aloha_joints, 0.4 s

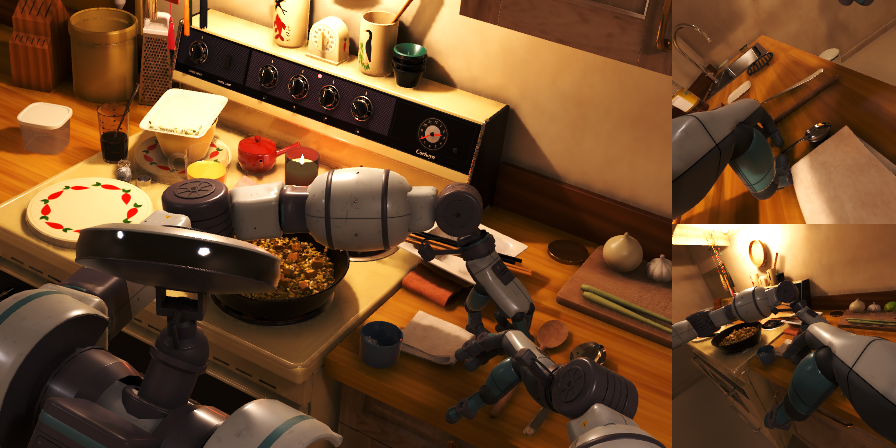R joints 118 99 -70 133 -49 44 -163, 502 -261 122, -16 69 -70, 94 33 11, 98, tips 21 -1 153, 30 117 155, 6 117 155. L joints 124 14 -81 78 104 -65 -32, 773 -200 -8, 1 0 -100, 4 100 0, 4, tips 25 -41 131, 27 -77 133, 9 -54 89. Torso joints 277. Camera -703 -734 1173, 73 43 -53, 54 -84 7
[2.160, 0.241, -1.408, 1.361, 1.817, -1.142, -0.552, 0.04, 0.025, -0.041, 0.131, 0.027, -0.077, 0.133, 0.009, -0.054, 0.089, 2.063, 1.729, -1.228, 2.329, -0.864, 0.775, -2.837, 0.82, 0.021, -0.001, 0.153, 0.030, 0.117, 0.155, 0.006, 0.117, 0.155, 0.277]

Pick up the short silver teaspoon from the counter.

[2.162, 0.240, -1.410, 1.360, 1.815, -1.151, -0.555, 0.06, 0.024, -0.040, 0.132, 0.027, -0.077, 0.135, 0.009, -0.054, 0.091, 2.063, 1.728, -1.227, 2.328, -0.864, 0.776, -2.836, 0.82, 0.021, -0.001, 0.153, 0.030, 0.117, 0.155, 0.006, 0.117, 0.155, 0.277]
